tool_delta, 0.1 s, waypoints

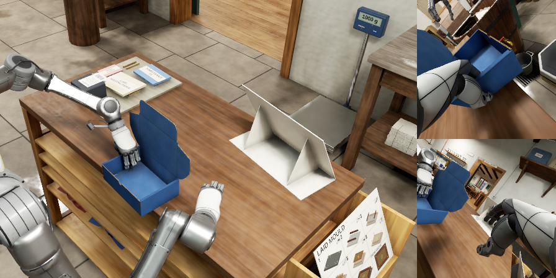R 44 998 925, 12 84 54, 18 -55 82, 64, tips 12 11 134, 25 91 136, 6 91 136, -12 91 131. L -262 1168 1284, 6 100 5, -62 0 78, 3, tips 17 -42 133, 26 -61 135, 6 -61 134, -12 -60 130. Base. Camera 1189, 3 63 78, 100 -5 0

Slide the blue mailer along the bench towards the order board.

R500499499500500500501t500500500i500499500m500500500r500500500 L502500503500500500497t498467483i496519492m499509496r500503499 B510507500
